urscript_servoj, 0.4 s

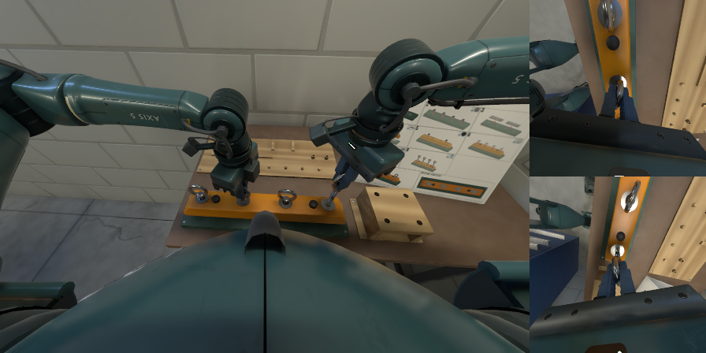R joints 118 49 -108 131 -74 81 -36, 329 -163 1037, 0 0 -100, 92 39 0, 9. L joints 95 28 -96 120 -89 84 160, 341 57 976, 0 0 -100, 92 -38 0, 9. Torso joints 417. Base. Head 0 52. Camera 105 0 1338, 62 0 -79, 0 -100 0
servoj([2.0509, 0.8499, -1.8876, 2.2790, -1.2965, 1.4100, -0.6196]) # right
rq_move(234) # right
servoj([1.6514, 0.4869, -1.6804, 2.1017, -1.5453, 1.4696, 2.7857]) # left
rq_move(234) # left
set_torso([0.417])
set_base([0.000, 0.000, 0.0000])
set_head([0.0011, 0.9070])

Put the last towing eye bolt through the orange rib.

servoj([2.0356, 0.8485, -1.8966, 2.2831, -1.3176, 1.3992, -0.6137]) # right
rq_move(255) # right
servoj([1.6516, 0.4873, -1.6806, 2.1029, -1.5460, 1.4692, 2.7865]) # left
rq_move(255) # left
set_head([0.0031, 0.9066])
